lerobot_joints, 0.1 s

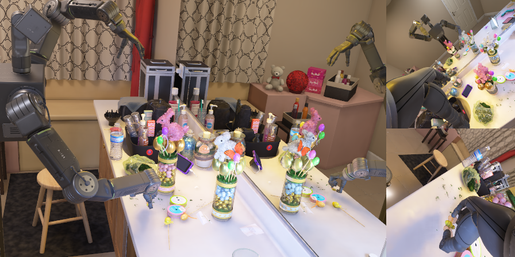R joints 32 28 -44 74 -107 59 102, 532 -129 30, 24 -1 -97, 0 100 -1, 17, tips 14 18 90, 14 60 91, 6 36 60, -8 34 53, -18 33 48. L joints 159 34 -124 101 115 -72 56, 470 130 599, 0 0 -100, -100 0 0, 81, tips 13 10 103, 18 -89 104, 3 -90 105, -11 -90 102, -24 -88 86. Torso joints 823. Camera 157 -1580 978, 32 87 -36, 95 -30 10
{"right_j1.pos": 32.2, "right_j2.pos": 28.4, "right_j3.pos": -43.7, "right_j4.pos": 74.1, "right_j5.pos": -107.1, "right_j6.pos": 58.8, "right_j7.pos": 101.8, "right_grip.pos": 22, "right_thumb_x.pos": 13.6, "right_thumb_y.pos": 18.5, "right_thumb_z.pos": 90.4, "right_index_x.pos": 13.9, "right_index_y.pos": 60.4, "right_index_z.pos": 90.9, "right_middle_x.pos": 5.5, "right_middle_y.pos": 36.5, "right_middle_z.pos": 59.5, "right_ring_x.pos": -8.5, "right_ring_y.pos": 34.3, "right_ring_z.pos": 52.9, "right_little_x.pos": -18.0, "right_little_y.pos": 33.4, "right_little_z.pos": 48.0, "left_j1.pos": 159.5, "left_j2.pos": 33.6, "left_j3.pos": -123.6, "left_j4.pos": 101.2, "left_j5.pos": 114.6, "left_j6.pos": -72.4, "left_j7.pos": 55.7, "left_grip.pos": 100, "left_thumb_x.pos": 12.6, "left_thumb_y.pos": 10.3, "left_thumb_z.pos": 103.3, "left_index_x.pos": 17.7, "left_index_y.pos": -89.0, "left_index_z.pos": 104.3, "left_middle_x.pos": 3.3, "left_middle_y.pos": -89.5, "left_middle_z.pos": 105.3, "left_ring_x.pos": -10.5, "left_ring_y.pos": -90.1, "left_ring_z.pos": 102.1, "left_little_x.pos": -23.7, "left_little_y.pos": -87.9, "left_little_z.pos": 85.8, "t1.pos": 822.9}

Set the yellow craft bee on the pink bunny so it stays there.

{"right_j1.pos": 32.6, "right_j2.pos": 29.1, "right_j3.pos": -43.4, "right_j4.pos": 75.9, "right_j5.pos": -107.0, "right_j6.pos": 60.0, "right_j7.pos": 104.0, "right_grip.pos": 21, "right_thumb_x.pos": 14.2, "right_thumb_y.pos": 18.9, "right_thumb_z.pos": 90.0, "right_index_x.pos": 13.9, "right_index_y.pos": 58.4, "right_index_z.pos": 91.8, "right_middle_x.pos": 5.5, "right_middle_y.pos": 36.5, "right_middle_z.pos": 60.6, "right_ring_x.pos": -8.5, "right_ring_y.pos": 34.3, "right_ring_z.pos": 53.4, "right_little_x.pos": -17.7, "right_little_y.pos": 33.4, "right_little_z.pos": 48.3, "left_j1.pos": 159.5, "left_j2.pos": 33.7, "left_j3.pos": -123.6, "left_j4.pos": 101.2, "left_j5.pos": 114.6, "left_j6.pos": -72.4, "left_j7.pos": 55.7, "left_grip.pos": 100, "left_thumb_x.pos": 12.6, "left_thumb_y.pos": 10.3, "left_thumb_z.pos": 103.3, "left_index_x.pos": 17.7, "left_index_y.pos": -89.0, "left_index_z.pos": 104.3, "left_middle_x.pos": 3.3, "left_middle_y.pos": -89.5, "left_middle_z.pos": 105.3, "left_ring_x.pos": -10.5, "left_ring_y.pos": -90.1, "left_ring_z.pos": 102.1, "left_little_x.pos": -23.7, "left_little_y.pos": -87.9, "left_little_z.pos": 85.8, "t1.pos": 822.9}
